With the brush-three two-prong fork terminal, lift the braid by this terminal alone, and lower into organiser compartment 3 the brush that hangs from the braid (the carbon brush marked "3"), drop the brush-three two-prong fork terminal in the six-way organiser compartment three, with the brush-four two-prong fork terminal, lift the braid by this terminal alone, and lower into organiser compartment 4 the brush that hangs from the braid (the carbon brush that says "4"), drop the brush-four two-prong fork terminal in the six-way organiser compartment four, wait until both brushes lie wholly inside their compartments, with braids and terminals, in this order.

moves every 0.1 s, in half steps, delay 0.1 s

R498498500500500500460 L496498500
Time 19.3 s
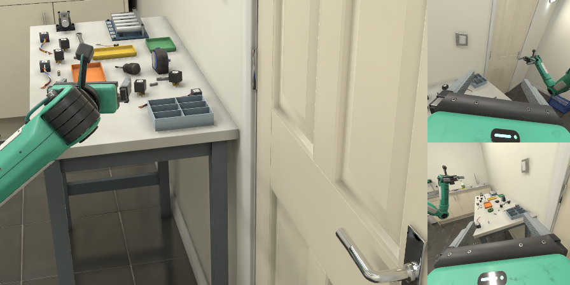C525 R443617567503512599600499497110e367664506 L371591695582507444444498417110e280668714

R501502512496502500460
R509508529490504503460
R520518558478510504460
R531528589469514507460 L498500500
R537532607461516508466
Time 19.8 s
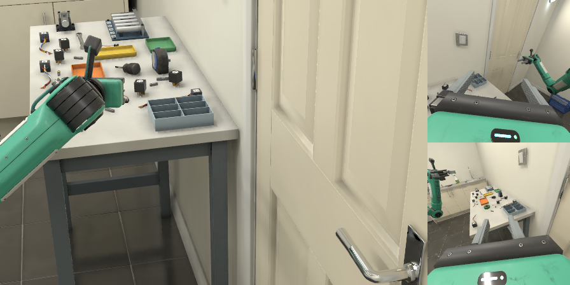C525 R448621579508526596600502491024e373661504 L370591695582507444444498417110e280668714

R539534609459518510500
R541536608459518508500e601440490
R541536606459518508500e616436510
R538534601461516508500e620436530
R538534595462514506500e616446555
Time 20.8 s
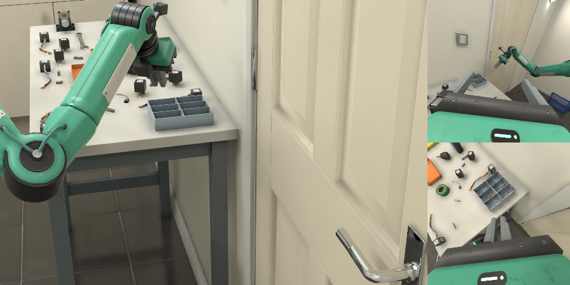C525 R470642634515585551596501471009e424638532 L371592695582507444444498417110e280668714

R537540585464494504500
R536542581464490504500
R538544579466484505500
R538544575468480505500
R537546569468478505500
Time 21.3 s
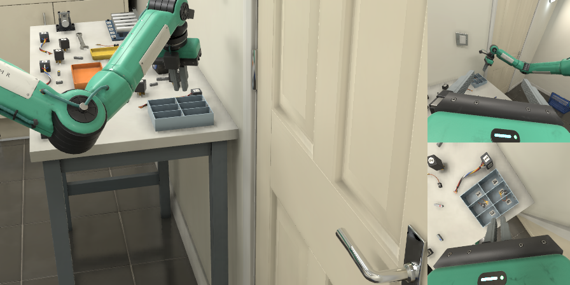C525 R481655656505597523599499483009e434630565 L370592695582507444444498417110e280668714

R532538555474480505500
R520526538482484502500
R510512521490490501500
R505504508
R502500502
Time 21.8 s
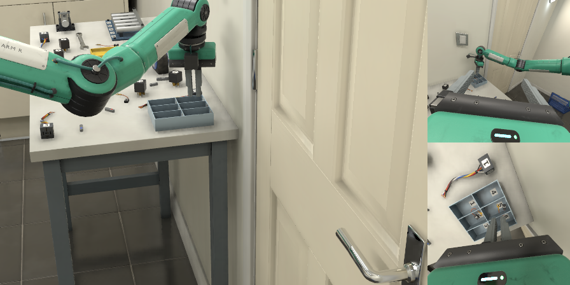C525 R486662665500600509600500496009e435623583 L370592695582507444444498417110e280668714

R500500500
hold
hold
hold
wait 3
R496496496
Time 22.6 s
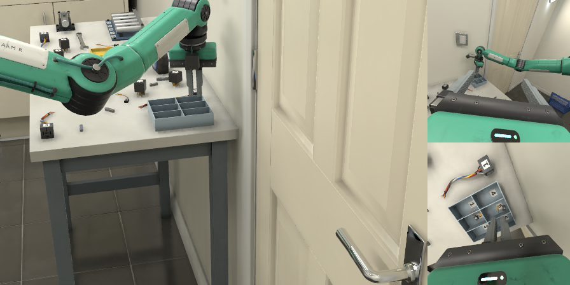C525 R486662665500600509600500496009e435623583 L370592695582507444444498417110e280668714

hold
hold
hold
R496504502
R495514507
R493528513498498500500
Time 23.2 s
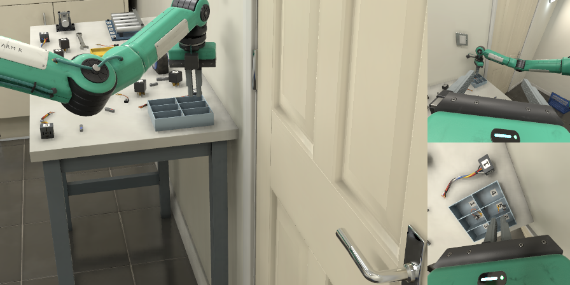C525 R485663666500600509600500496009e435623583 L370592695582507444444498417110e280668714

R492536517e485514526
R493540513500498504500
R497540506501498508500
R500528500501500508500
R498514500501500506500
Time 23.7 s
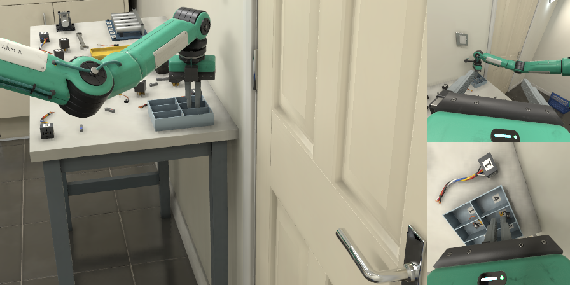C525 R484673669496600508600504497009e432626588 L370592695582507444444498417110e280668714

R498504498
R498500498500500502500
hold
hold
hold
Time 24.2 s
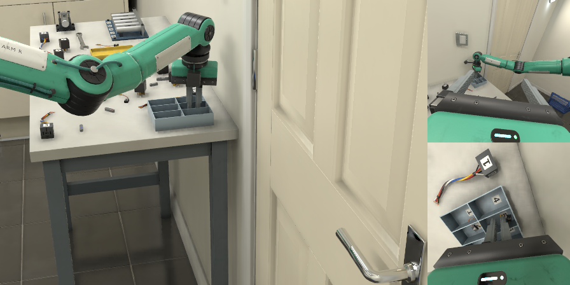C525 R484674669493599508600507497009e432625589 L370592695582507444444498417110e280668714

R500504498
R502510500
R500508500
hold
R504498498
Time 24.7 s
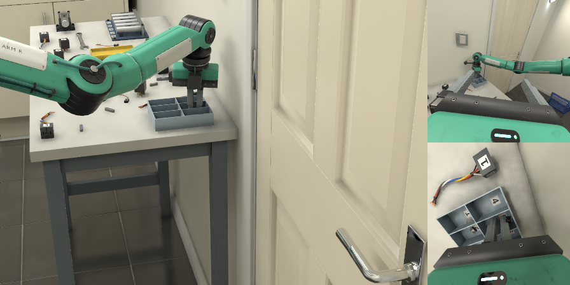C525 R485676669493599508600507497009e432626590 L370592695582507444444498417110e280668714

R508498497
R504498498501500494500
R498498500501500488500
R494504499499500490500
R498500498499500494500
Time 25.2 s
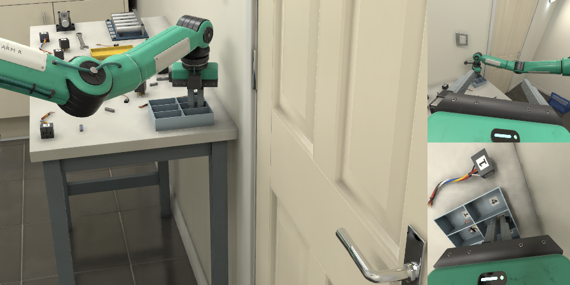C525 R486676669499600509600501497009e432626588 L370592695582507444444498417110e280668714

hold
hold
hold
R498496498
R498494498500502500500
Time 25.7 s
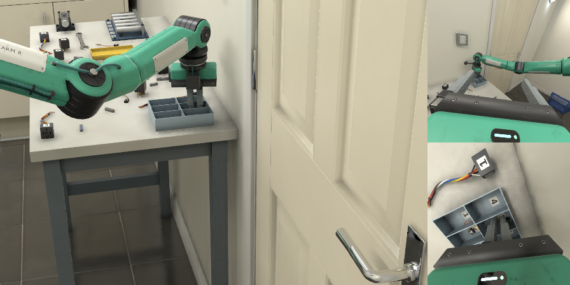C525 R486676669500600508600500497009e432627588 L370592695582507444444498417110e280668714

R498494498500508500500
R496496498500514500500
hold
hold
hold
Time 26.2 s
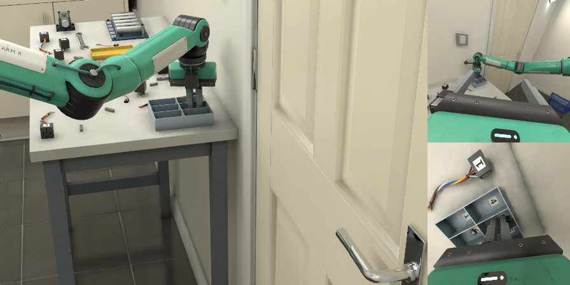C525 R485676669501600508600500490009e432627587 L370592695582507444444498417110e280668714

hold
hold
hold
hold
hold
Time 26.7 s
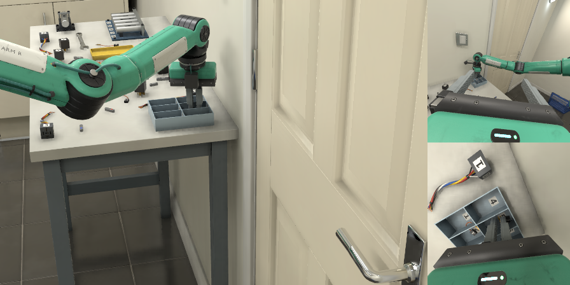C525 R485676669501600508600500490009e432627587 L370592695582507444444498417110e280668714

R500498498502498500500
R500498498500496500500
R500500498500496500500
R498500498
R498504498
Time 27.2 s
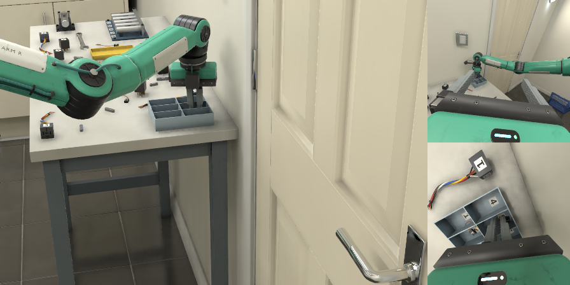C525 R485676669500600509600500493009e432627587 L370592695582507444444498417110e280668714

R498504498
R498506498
R498510498
hold
hold
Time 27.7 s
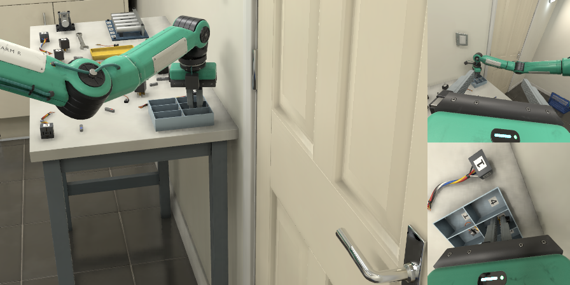C525 R485676669501600509600500493009e432627588 L370591695582507444444498417110e280668714

hold
hold
R498510498
hold
hold
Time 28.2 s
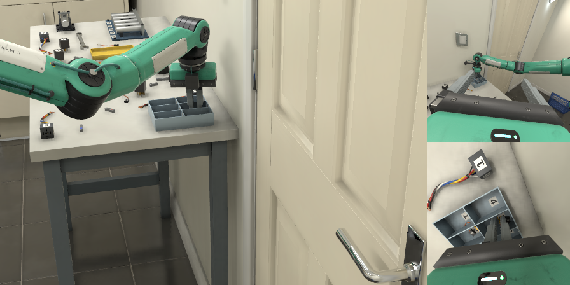C525 R486676669501600509600499493009e432627588 L370592695582507444444498417110e280668714

hold
R498502498
R498494496
R496492496
hold
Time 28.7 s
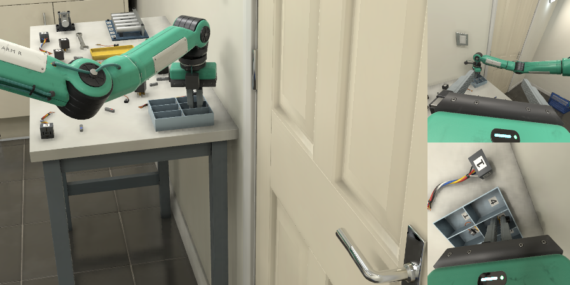C525 R485676669501600508600500493009e432627587 L371592695582507444444498417110e280668714

R494496499
R496500500
R498502500
R500504500
hold
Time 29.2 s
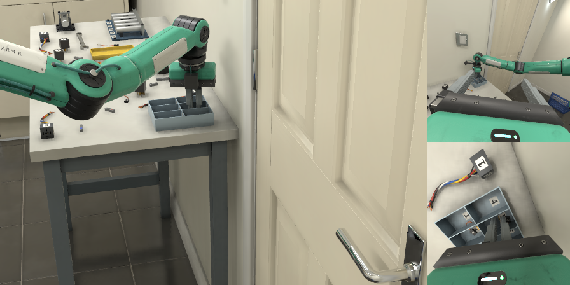C525 R485676669500600509600500493009e432627587 L370592695582507444444498417110e280668714

hold
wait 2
R500500498
hold
R500498498
R500498498
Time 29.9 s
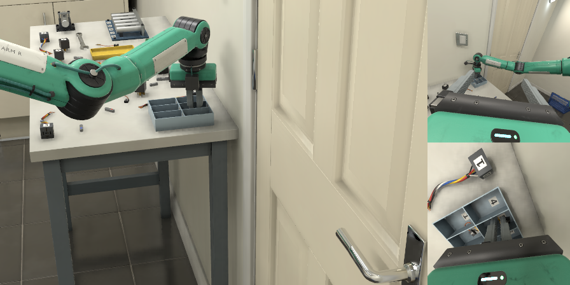C525 R485677669500600509600500493009e432627587 L370592695582507444444498417110e280668714

R500500498
R498504498
R498504498
R498502498
hold
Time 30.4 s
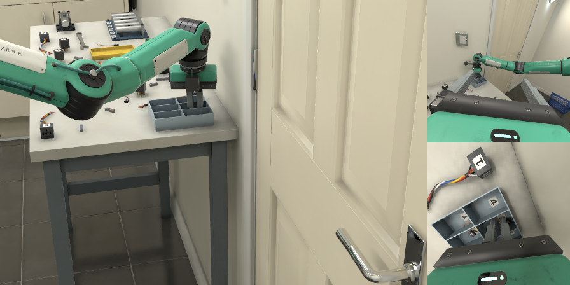C525 R485677669500600509600500493009e432627587 L370592695582507444444498417110e280668714

hold
hold
hold
hold
hold
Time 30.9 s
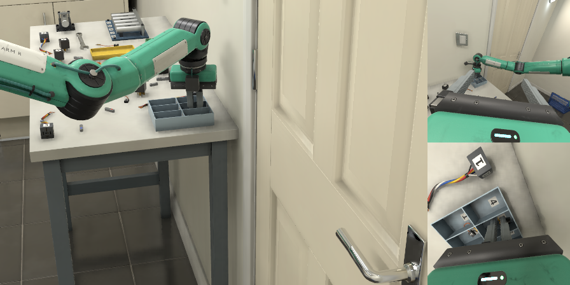C525 R485677669500600509600500493009e432627587 L370592695582507444444498417110e280668714

hold
hold
hold
R500500498500502500497
hold
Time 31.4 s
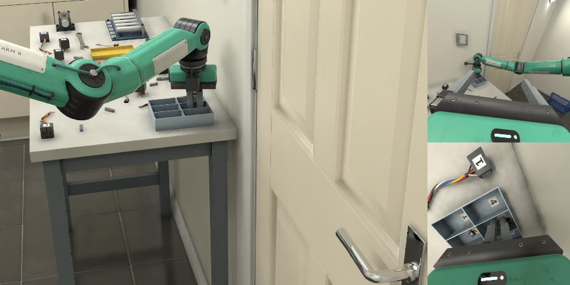C525 R485677669500600509600500492007e432627588 L370592695582507444444498417110e280668714

R498500498500500500497
hold
hold
R498496498500500498505
R498488498
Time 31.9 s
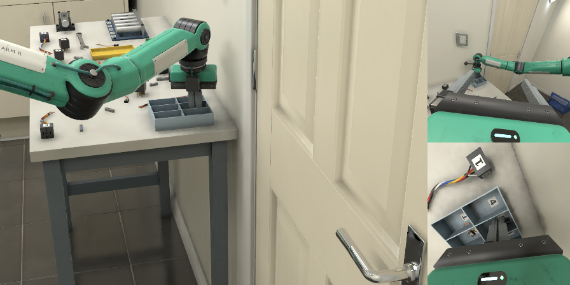C525 R486677669501600508600500492002e432627587 L370592695582507444444498417110e280668714

R498474496
R498460496
R497454494
R497452494
R497454494500500502500e505488506
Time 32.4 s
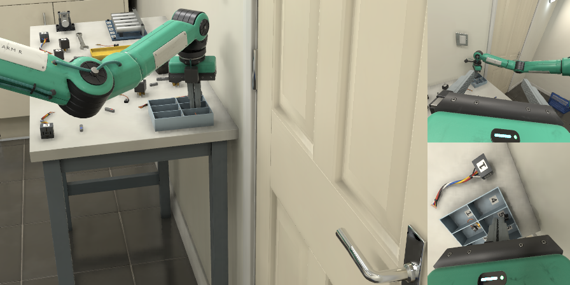C525 R485669668501600509600499492002e434624586 L370592695582507444444498417110e280668714

R499454494
R498462496
R498472496
R498484496
hold
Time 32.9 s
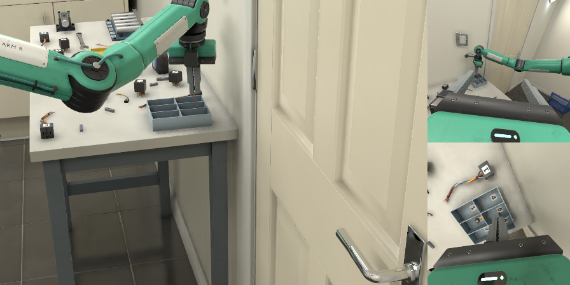C525 R485660667501600509600500492002e435622585 L370592695582507444444498417110e280668714

hold
hold
hold
hold
hold
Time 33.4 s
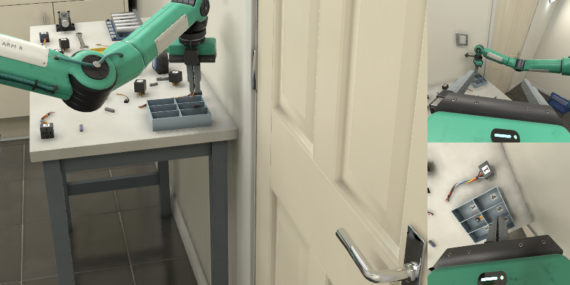C525 R485660667500600509600500492002e435622585 L370592695582507444444498417110e280668714

hold
hold
hold
hold
hold
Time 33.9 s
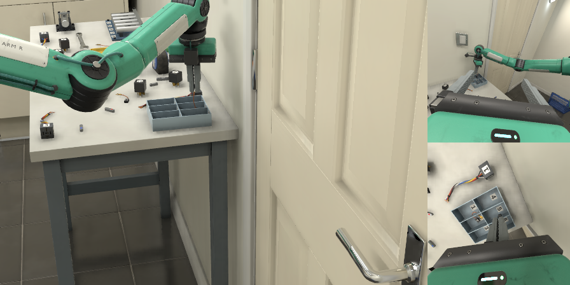C525 R485660667500600509600500492002e435622585 L370592695582507444444498417110e280668714

hold
hold
R498490498504508496500
R496478498507518493500
R494464497513530489500
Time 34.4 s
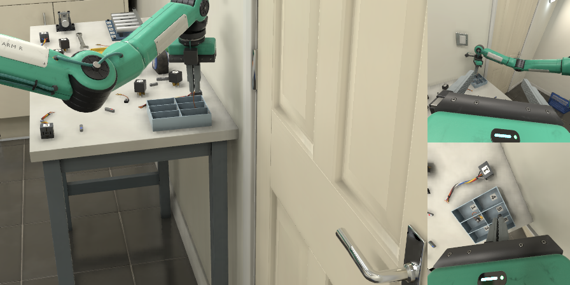C525 R485659667503599510599498488002e435623584 L370592695582507444444498417110e280668714

R493454493518540484500
R493456491520546484500
R489468487520548484500e489532469
R487480487520548482500e483540472
R484492485520550482500e485536467
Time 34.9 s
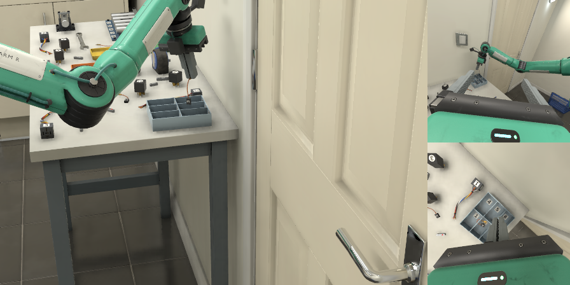C525 R484649665523595521586490449002e433630573 L370591695582507444444498417110e280668714

R484498482520550482500e492522459
R482500480522550482500e494516458
R482502480522548482500e500504458
R482504478520548482500e508488461
R482502478520548484500e513480467
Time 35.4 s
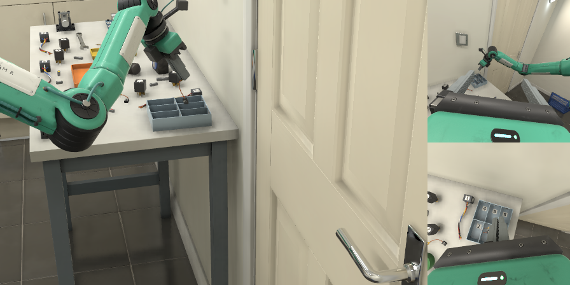C525 R480649660549584522552492415002e433633562 L370592695582507444444498417110e280668714

R482502480519546486500e510482479
R486502483515534488500e507486489
R493500489509522491500e506488495
R495498492504510496500e506490499
R496498496502506500500e506488501
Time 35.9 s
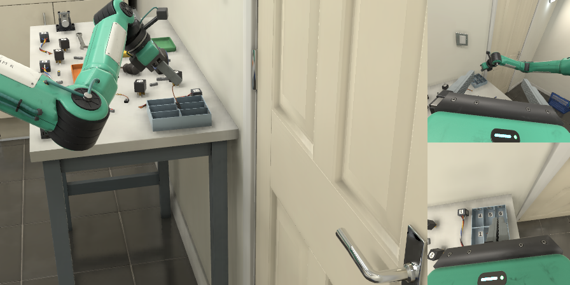C525 R477650656564576514522499402002e435629558 L370592695582507444444498417110e280668714

R498500498e508484499
Re508484499
L498498498
hold
hold
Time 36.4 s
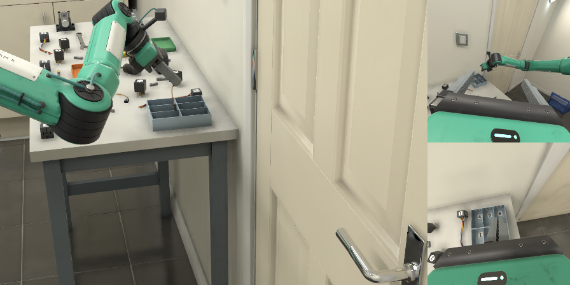C525 R477650656564576513521500402002e436626557 L370591695582507444444498417110e280668714

hold
hold
hold
hold
hold
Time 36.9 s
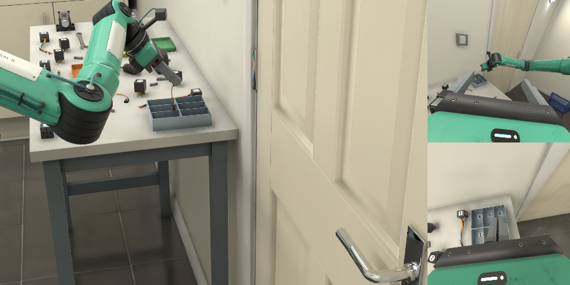C525 R477650656564576513521500402002e436626557 L370591695582507444444498417110e280668714

hold
R498508498
R500520496
R499536494
R497548492500502500500
